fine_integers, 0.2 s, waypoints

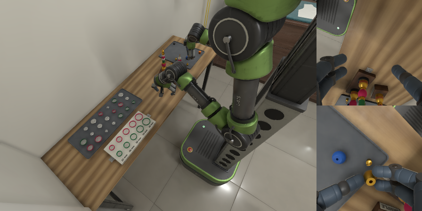R 417 -225 898, 1 0 -100, -70 71 -1, 12, tips 0 -16 129, 12 12 130, -12 14 131. L 373 144 938, 10 -25 -96, 93 36 0, 71, tips 0 45 145, 12 -43 146, -12 -43 147. Base. Camera 29 603 1629, 38 -42 -82, -82 -57 -8
41731,-22549,89780,-11895,28991,-84,1184,0,-1578,12944,1152,1246,12996,-1151,1385,13063,37311,14386,93760,16379,23976,-2206,7127,0,4498,14534,1152,-4350,14640,-1151,-4329,14691,0,0,0

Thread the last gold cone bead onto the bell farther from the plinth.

41982,-18282,95340,-14635,27735,4,863,0,-1451,12903,1152,1272,12998,-1151,1138,12924,37295,14400,93766,16378,23975,-2205,7169,0,4462,14525,1152,-4316,14641,-1152,-4321,14683,-1,2,-1
